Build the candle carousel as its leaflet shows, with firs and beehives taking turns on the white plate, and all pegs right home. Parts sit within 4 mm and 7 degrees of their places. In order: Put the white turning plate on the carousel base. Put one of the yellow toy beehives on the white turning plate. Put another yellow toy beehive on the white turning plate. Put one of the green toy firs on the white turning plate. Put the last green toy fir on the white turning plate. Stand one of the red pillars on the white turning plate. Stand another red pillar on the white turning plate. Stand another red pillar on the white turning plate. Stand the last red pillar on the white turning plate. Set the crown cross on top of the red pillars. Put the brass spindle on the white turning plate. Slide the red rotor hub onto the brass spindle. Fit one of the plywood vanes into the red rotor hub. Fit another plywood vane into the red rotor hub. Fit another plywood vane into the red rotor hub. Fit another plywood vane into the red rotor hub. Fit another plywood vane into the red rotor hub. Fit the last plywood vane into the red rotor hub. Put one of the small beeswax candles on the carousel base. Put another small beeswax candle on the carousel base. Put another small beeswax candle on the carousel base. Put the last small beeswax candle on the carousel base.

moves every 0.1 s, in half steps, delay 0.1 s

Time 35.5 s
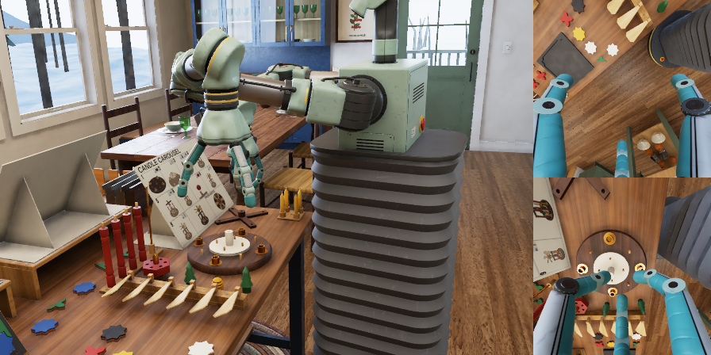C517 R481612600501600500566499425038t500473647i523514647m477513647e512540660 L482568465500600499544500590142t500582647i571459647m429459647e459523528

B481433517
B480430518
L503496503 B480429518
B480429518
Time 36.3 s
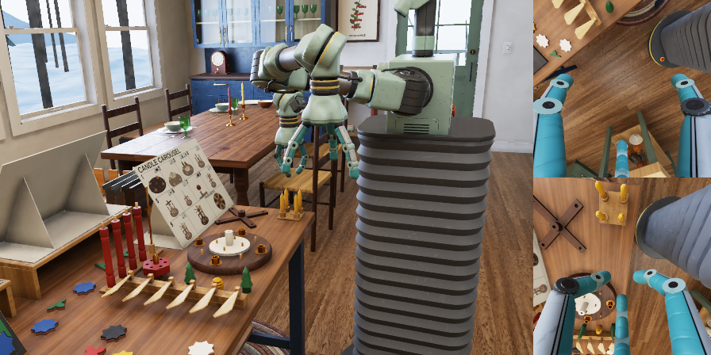C517 R517612634501600500573499432038t500473647i523514647m477513647e542540695 L531568499500600499535500594142t500582647i571459647m429459647e502523559

B485449513
B487456511
B490464509
B492473507
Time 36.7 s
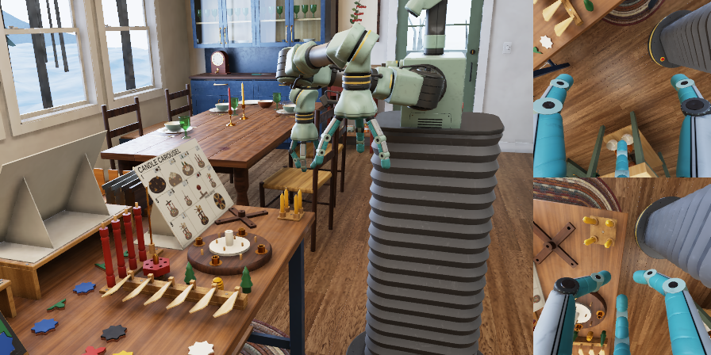C517 R530612647501600500576499435038t500473647i523514647m477513647e552540710 L548568513500600499532501595142t500582647i571459647m429459647e518524573

B494482505
hold
B500496503
B501495508
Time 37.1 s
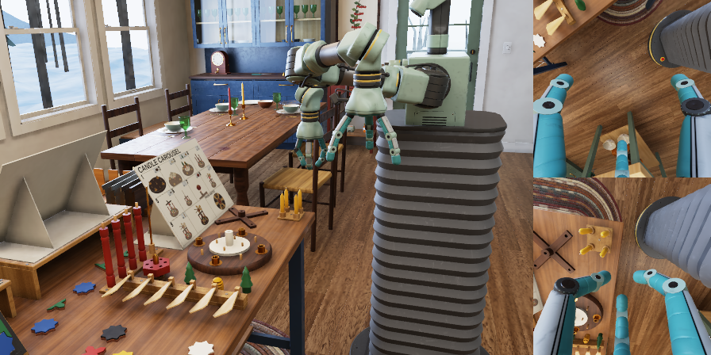C517 R533612652501600500576499435038t500473647i523514647m477513647e556540716 L553568517500600499531501595142t500582647i571459647m429459647e524524578

B500489516
B500484523
B501478531
B501473537
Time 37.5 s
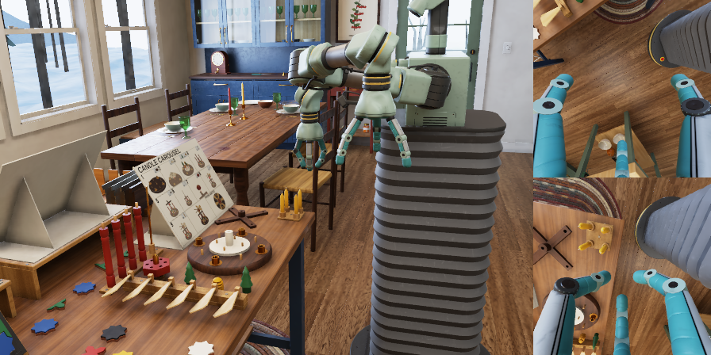C517 R534612650501600501579499439038t500473647i523514647m477513647e555540716 L560569516501600500526500597142t500582647i571459647m429459647e528523577

B501469544
B501465550
B502461556
B503457562
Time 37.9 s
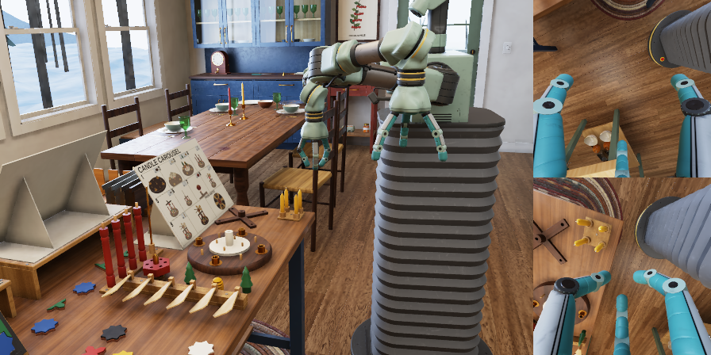C517 R537612650501600500587499450038t500473647i523514647m477513647e550540718 L581568521500600500513500599142t500582647i571459647m429459647e539523576

B503453567
B503449572
B503446575
B504444579
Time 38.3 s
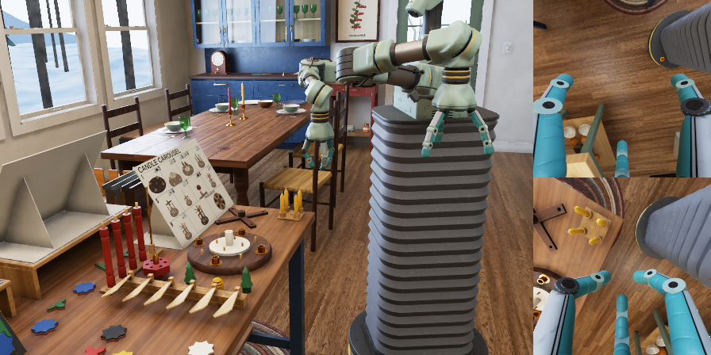C517 R542612649501600501595499468038t500473647i523514647m477513647e542540718 L609569531501600500494500600142t500582647i571459647m429459647e557523578

B504442583
B505440586
B505438588
B505437589
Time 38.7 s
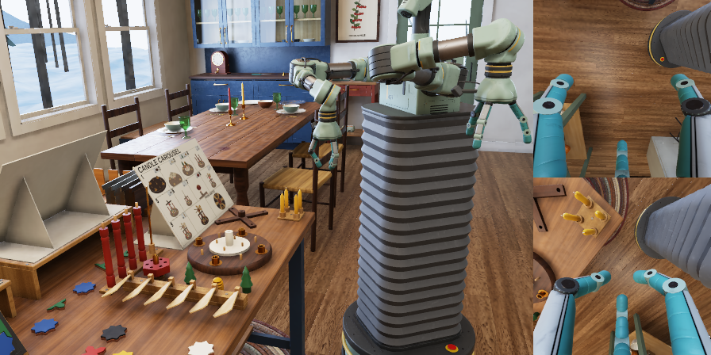C517 R548612649501600501600499491038t500473647i523514647m477513647e532540717 L641568550500600500471500596142t500582647i571459647m429459647e579523584

B505437590
B506436591
B506436591
B505437590
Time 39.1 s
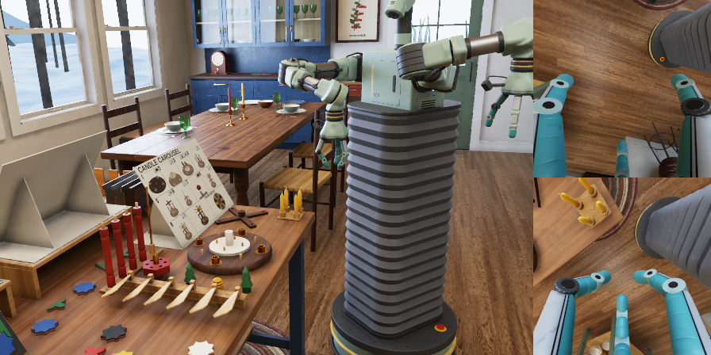C517 R555612652501600501599499516038t500473647i523514647m477513647e521540713 L670568580500600500448500585142t500582647i571459647m429459647e601523596

B505438588
B505439586
B504441584
B504443581
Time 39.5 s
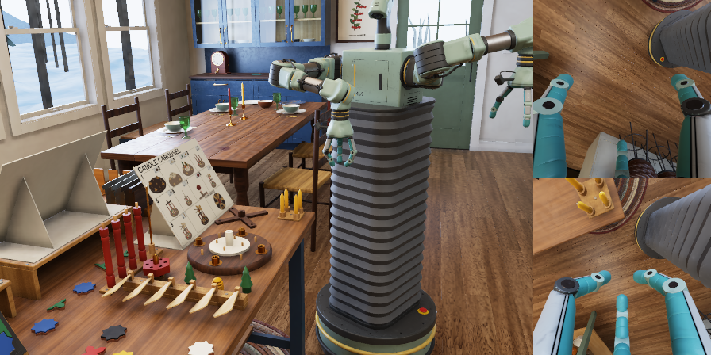C517 R560612656500600501592499540038t500473647i523514647m477513647e512540706 L689568614500600500428500570142t500582647i571459647m429459647e619523613

B504446578
B504449574
B503452569
B502455563
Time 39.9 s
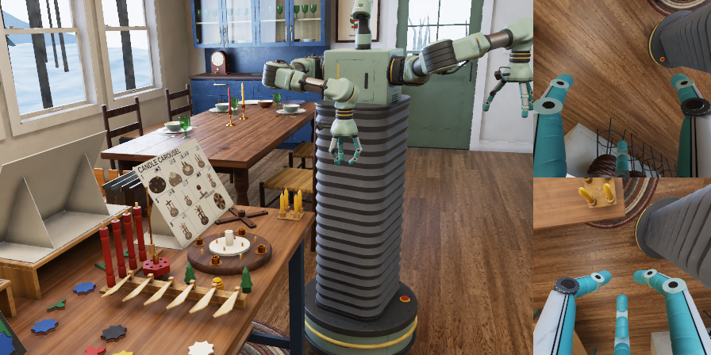C517 R563612660500600501581499559038t500473647i523514647m477513647e507540698 L699568647500600500415500553142t500582647i571459647m429459647e631523631

B502459558
B502463552
B502467546
B501472540
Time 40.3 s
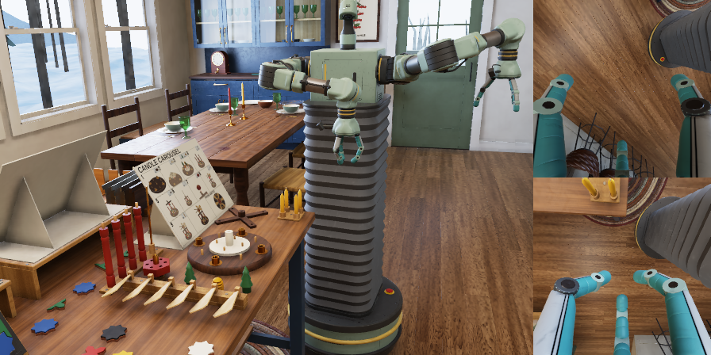C517 R565612663500600501570499571038t500473647i523514647m477513647e503540692 L701568672500600500408500538142t500582647i571459647m429459647e637523647

B501477533
B501481526
B501486519
B501490512
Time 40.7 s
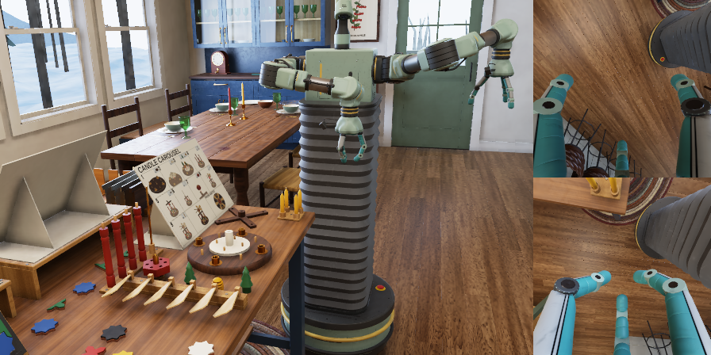C517 R568611666499600501564500577038t500473647i523514647m477513647e501540689 L703569687500600500405500530142t500582647i571459647m429459647e638523656

hold
hold
hold
hold
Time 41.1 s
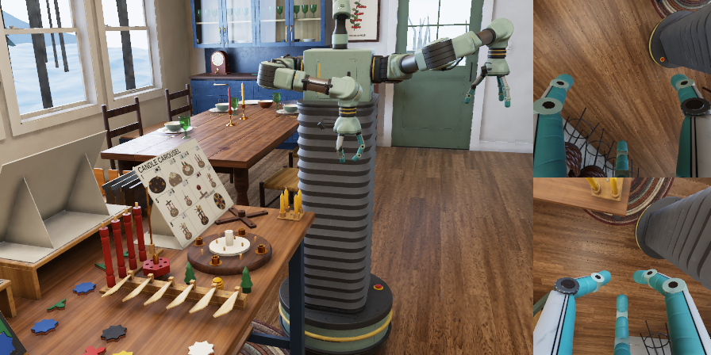C517 R567611666500600501563499578038t500473647i523514647m477513647e499540688 L701568689500600500404500529142t500582647i571459647m429459647e637523658

hold
hold
B500499501
B502493507
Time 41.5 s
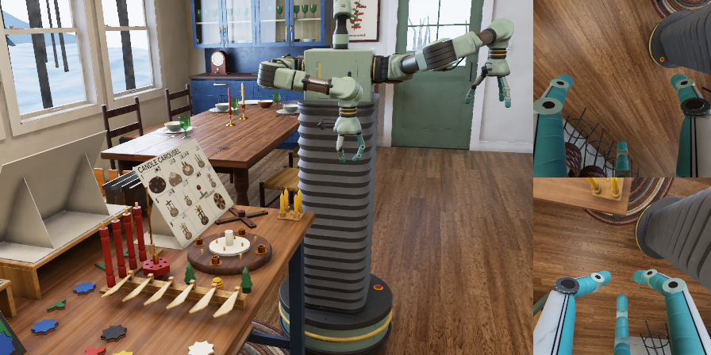C517 R567611666500600501563499578038t500473647i523514647m477513647e498540688 L701568689500600500404500529142t500582647i571459647m429459647e636523658

B506482517
B511468530
B516456542
B521446554
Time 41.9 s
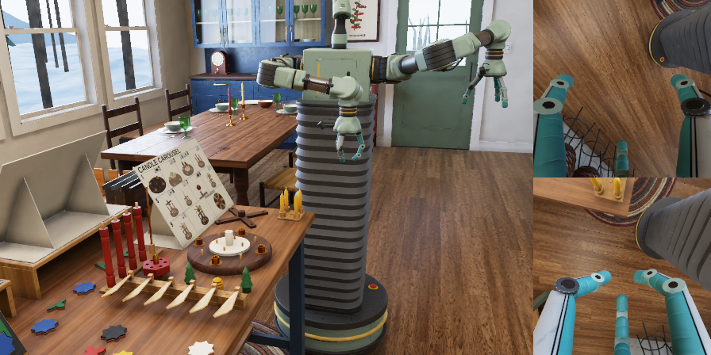C517 R566611666499600501559500581038t500473647i523514647m477513647e494541686 L699569696499600500403499524142t500582647i571459647m429459647e632523660

B524439560
B525435563
B523436562
B521442557
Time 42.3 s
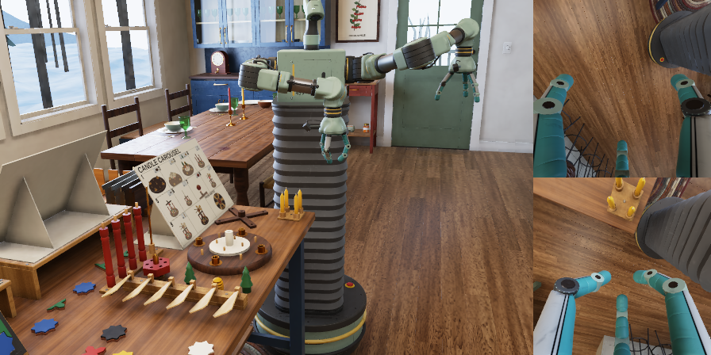C517 R552611663500600501545499590038t500473647i523514647m477513647e482541672 L678567715501600500400501507142t500582647i571459647m429459647e622523668

B518448552
B516454546
B513463538
B511473528
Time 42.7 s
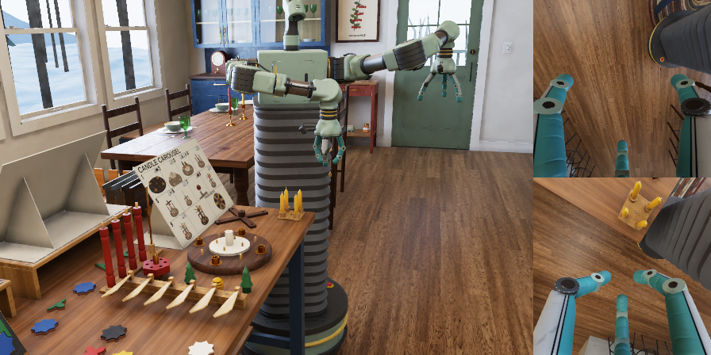C517 R550612659498600501531499595038t500473647i523514647m477513647e475541658 L667569727499600501400499493142t500582647i571459647m429459647e615523676

B505485513
hold
hold
hold
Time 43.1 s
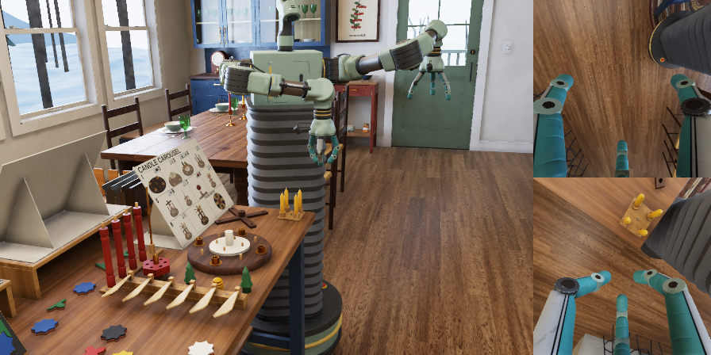C517 R544611659500600501528499596038t500473647i523514647m477513647e469540652 L658567731501600500401501489142t500582647i571459647m429459647e611523677

hold
hold
hold
hold
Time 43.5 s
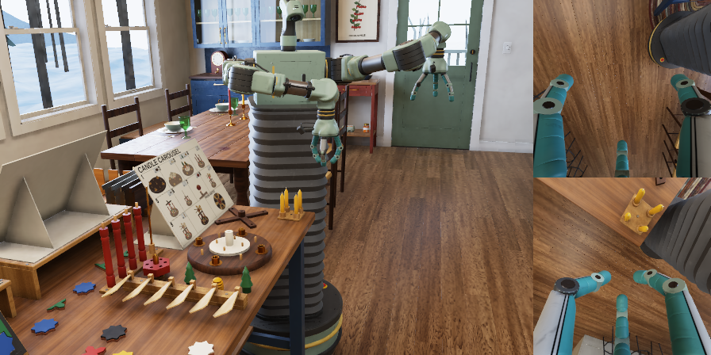C517 R547611659499600501528499596038t500473647i523514647m476513647e470540653 L661569731500600500401500489142t500582647i571459647m429459647e611523677

hold
hold
hold
hold
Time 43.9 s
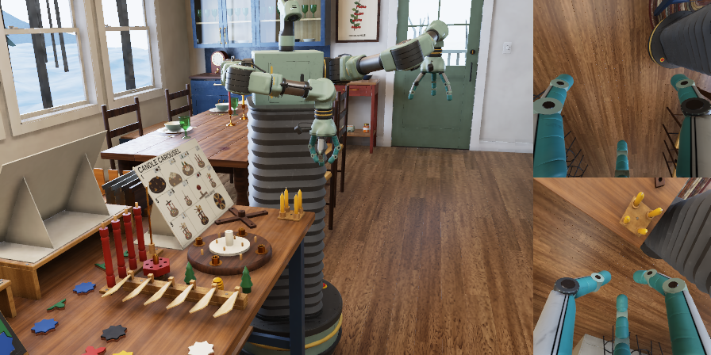C517 R545611659500600501528499596038t500473647i523514647m476513647e469540652 L660568731501600500401501490142t500582647i571459647m429459647e611523677

hold
R491500503 L493502501499500499500
R474496502500498500500t500495500i504502500m496502500
R453492501499496501500 L491500503
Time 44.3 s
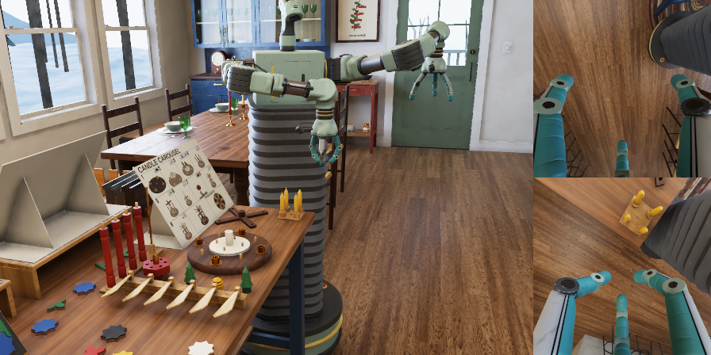C517 R546611659499600501528499596038t500473647i523514647m476513647e469540652 L660569731501600500401501490142t500582647i571459647m429459647e611523677

R425488497497494503500
R400484494497492503500t500499500
R377480491496490504500
R362478489496488504500
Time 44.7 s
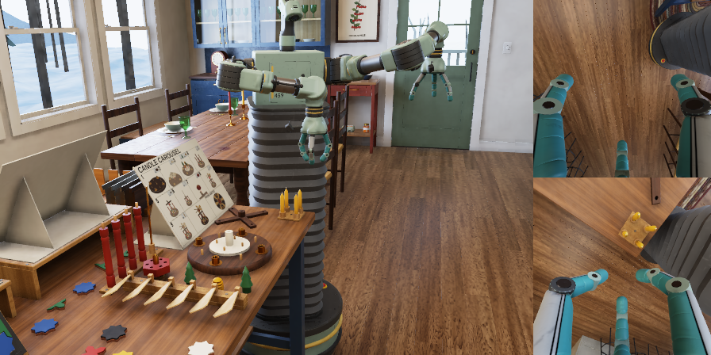C517 R534609659498600500525501597047t500468647i527516647m473515647e461538652 L660569731501600499401501489142t500582647i571459647m429459647e610523677

R356476489497488506500
R353476489497488506500
R353476489497488506500
R353476489496488507500
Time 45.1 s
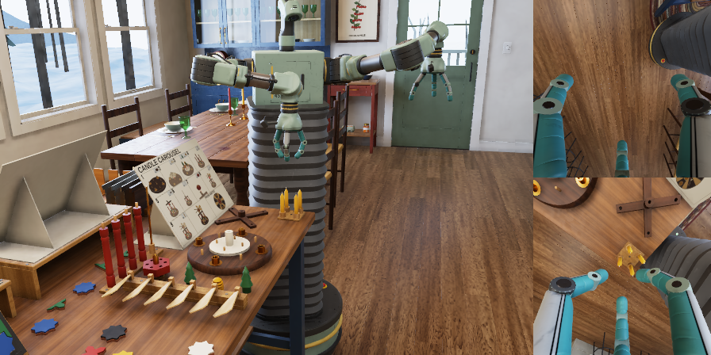C517 R512605657496600497518503598047t500468647i527516647m473515647e441533654 L660569731501600499401501490142t500582647i571459647m429459647e610523677

R353476489494488506500
R353476489494486506500
R352476487496488504500
R352474487497488506500
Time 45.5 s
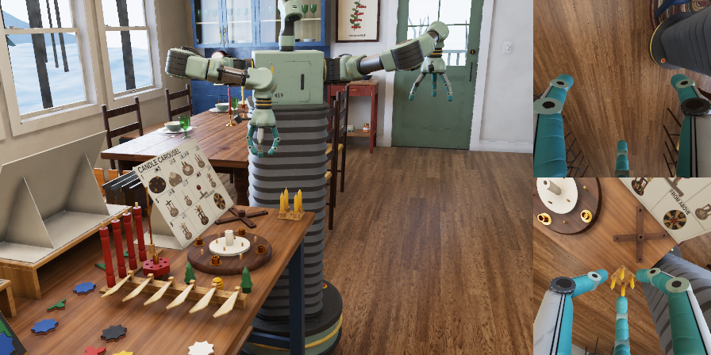C517 R489600655494600494511507599047t500468647i527516647m473515647e419528661 L660569731501600499401501489142t500582647i571459647m429459647e611523677

R352476487497488506500
R353474489496488507500
R355476487494486506500
R355474487494486506500
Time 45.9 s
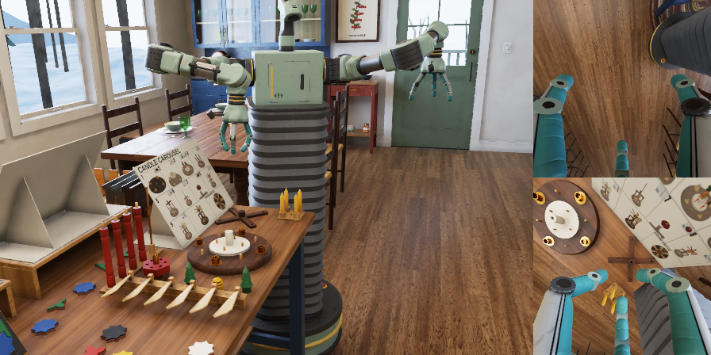C517 R466596653492599491504509600047t500468647i527516647m473515647e399525675 L660569731501600499401501489142t500582647i571459647m429459647e611523677

R352476487494486506500e446476565
R352474487494488506500
R352476487494488506500
R355474487496488504500
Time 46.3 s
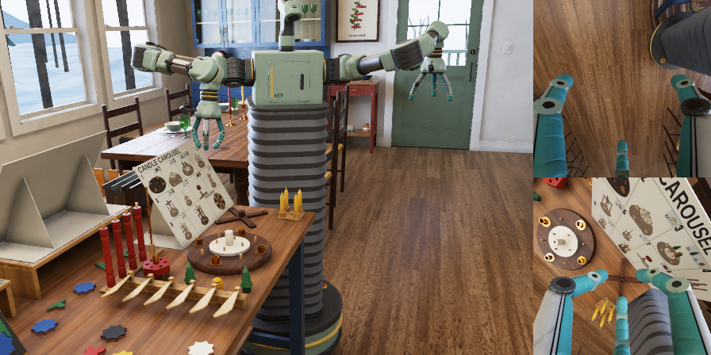C517 R443592651490599487496512599047t500468647i527516647m473515647e383525692 L660569731501600499401501489142t500582647i571459647m429459647e611523677

R353474489496488504500
R353474489496488504500
R353476489493486504500
R355478487493486504500
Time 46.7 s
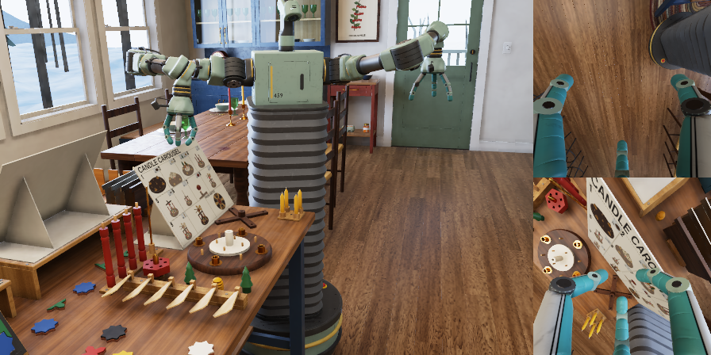C517 R420588649489598484490515598047t500468647i527516647m473515647e373530710 L660569731501600499401501489142t500582647i571459647m429459647e611523677

R355488487491484505500
R357504487491482505500
R370540489
R390576489
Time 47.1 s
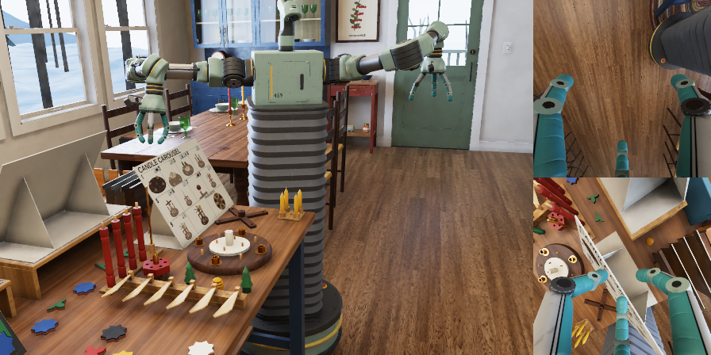C517 R397586648489597479481519596047t500468647i527516647m473515647e368538723 L660569731501600499401501489142t500582647i571459647m429459647e611523677

R424610493
R453632495
R480642497
R492646500
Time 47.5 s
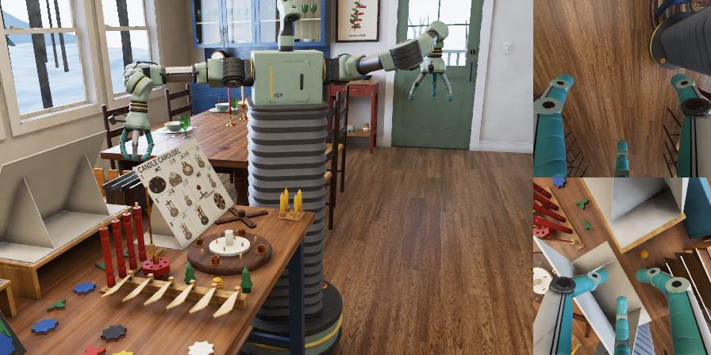C517 R385602647488597478479519596047t500468647i527516647m473515647e367544727 L660569731501600499401501489142t500582647i571459647m429459647e611523677

R499644499
R500638500500498500500e511502451 Le534504520
R500622500e515506449
R500606500e515512455
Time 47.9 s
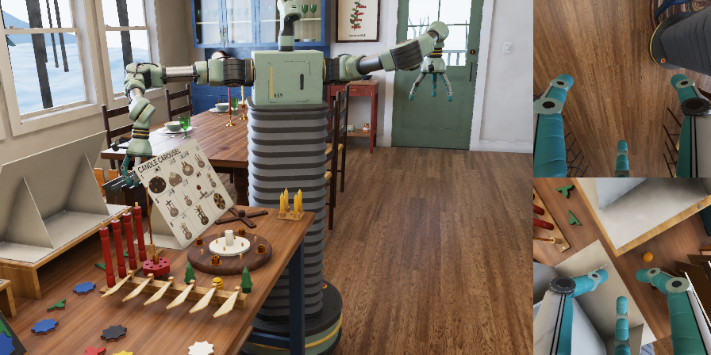C517 R384624646488597478478519596047t500468647i527516647m473515647e367544723 L660569731501600499401501489142t500582647i571459647m429459647e611523677

R499582499
R497562500
R497538500
hold
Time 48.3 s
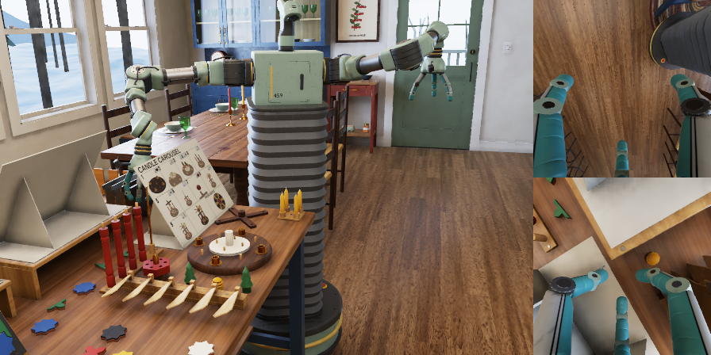C517 R384637646488597478478519596047t500468647i527516647m473515647e369546717 L660569731501600499401501489142t500582647i571459647m429459647e611523677

hold
hold
R497506500
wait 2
Ri507504501
Ri508505502
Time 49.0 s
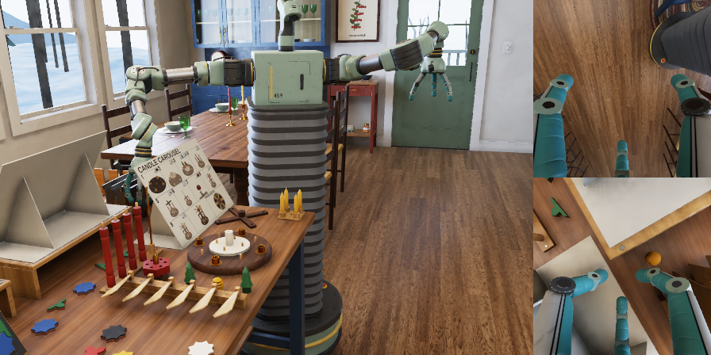C517 R384638646488597477478520596047t500468647i527516647m473515647e369547717 L660569731501600499401501489142t500582647i571459647m429459647e611523677

Ri508505502
Ri509505501
Ri509505501
Ri509505501
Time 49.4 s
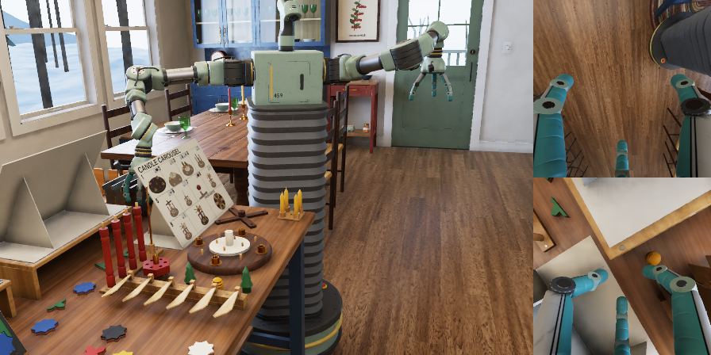C517 R384638647488597477478520596055t500468647i538522649m473515647e369547717 L660569731501600499401501489142t500582647i571459647m429459647e611523677

Ri509505500
Ri509505500
Ri509505499
Ri509505499
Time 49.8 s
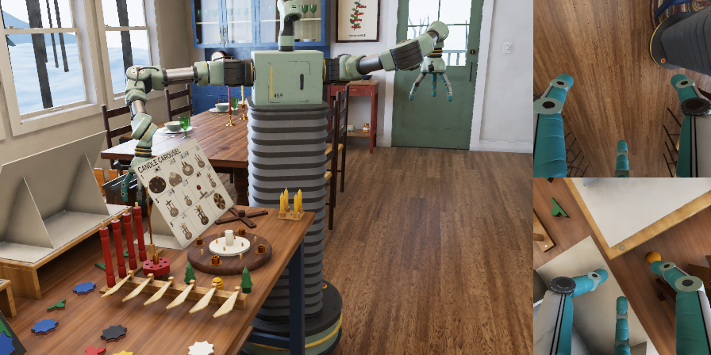C517 R384638646488597477478520596063t500468647i548528650m473515647e369547717 L660569731501600499401501489142t500582647i571459647m429459647e611523677

Ri509505499
Ri509505498
Ri509505498
Ri509505498
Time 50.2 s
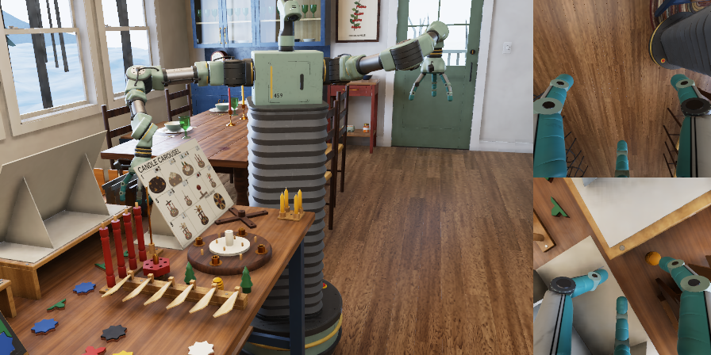C517 R384638646488597477478520596071t500468647i559534648m473515647e369547717 L660569731501600499401501489142t500582647i571459647m429459647e611523677

Ri509505497
Ri509505497
R496510499i508505497
R496512499i508505496
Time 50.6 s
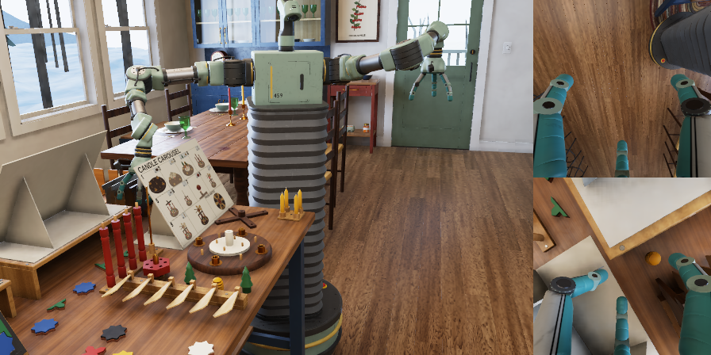C517 R384638646488597477478520596079t500468647i570540645m473515647e369547717 L660569731501600499401501489142t500582647i571459647m429459647e611523677

Ri508505496
Ri508505496
Ri507504496
Ri506504496
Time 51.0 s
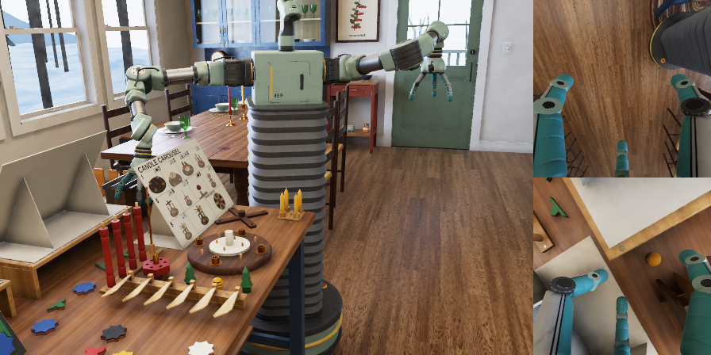C517 R384639646488597477478520596087t500469647i579546641m473515647e369547716 L660569731501600499401501489142t500582647i571459647m429459647e611523677

Ri505503497
Ri500500501
Ri503501499
Ri504502498
Ri505503497
